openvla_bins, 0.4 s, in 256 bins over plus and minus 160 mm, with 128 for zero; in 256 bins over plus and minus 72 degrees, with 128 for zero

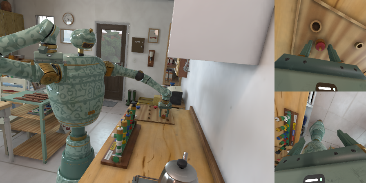R -395 -57 770, -8 96 26, -90 4 -43, 110. L 238 217 1529, -8 96 25, -99 -6 -9, 52. Base. Camera 619, 8 -96 -26

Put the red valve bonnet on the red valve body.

128 128 128 128 128 128 255 128 132 130 129 128 128 122 128 128 128
